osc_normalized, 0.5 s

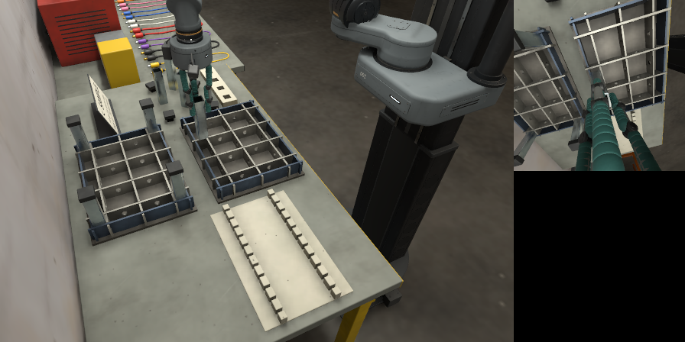R 581 -181 182, -1 -1 -100, -89 -45 1, 36. Base. Camera 806 684 783, -30 -65 -70, -91 42 0

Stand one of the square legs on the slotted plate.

[0.005, 0.763, -0.001, 0.009, 0.015, 0.026, 1.00, 0.000, 0.000, 0.000]
